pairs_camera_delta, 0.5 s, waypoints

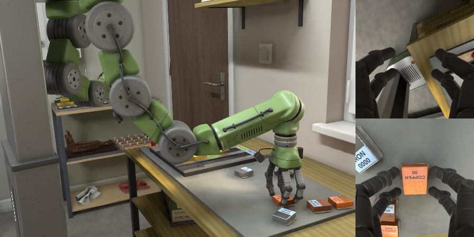R 300 216 1040, 4 97 23, -27 -21 94, 44, tips 19 -30 147, 18 31 147, -18 30 147, -18 -31 147. L -220 2 1642, 4 97 23, 100 -3 -6, 58, tips 18 38 147, 18 -37 147, -18 -37 147, -18 36 147. Base. Camera 498, -4 -97 -23

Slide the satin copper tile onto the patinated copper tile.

R: position x=+0 y=+5 z=+2 rotation rx=+0.2 ry=+0.1 rz=-0.4 grip=-24 thumb thumb_x=+0 thumb_y=+17 thumb_z=-4 index index_x=+0 index_y=-22 index_z=-6 middle middle_x=+0 middle_y=-23 middle_z=-7 ring ring_x=+0 ring_y=+22 ring_z=-6 | L: position x=-1 y=+0 z=+0 grip=+1 thumb thumb_x=+0 thumb_y=+0 thumb_z=+0 index index_x=+0 index_y=+0 index_z=+0 middle middle_x=+0 middle_y=+0 middle_z=+0 ring ring_x=+0 ring_y=+0 ring_z=+0 | base forward=+0 left=+0 turn_left=+0.0
